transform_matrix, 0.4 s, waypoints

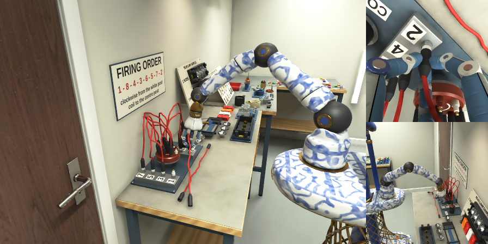R 609 -108 81, 16 8 -98, -24 97 4, 10, tips 0 -15 145, 7 7 144, -12 4 147. Base. Camera 271 894 623, 32 -87 -37, -94 -34 -3
matrix: -0.957 -0.241 0.159 0.609 -0.232 0.970 0.076 -0.108 -0.173 0.036 -0.984 0.081; gripper: 0.010; thumb: 0.000 -0.015 0.145; index: 0.007 0.007 0.144; middle: -0.012 0.004 0.147
base: 0.000 0.000 0.000

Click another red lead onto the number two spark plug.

matrix: -0.960 -0.239 0.148 0.611 -0.230 0.970 0.075 -0.107 -0.162 0.038 -0.986 0.087; gripper: 0.007; thumb: 0.000 0.001 0.137; index: -0.013 -0.007 0.131; middle: 0.014 -0.008 0.130
base: 0.000 0.000 0.001
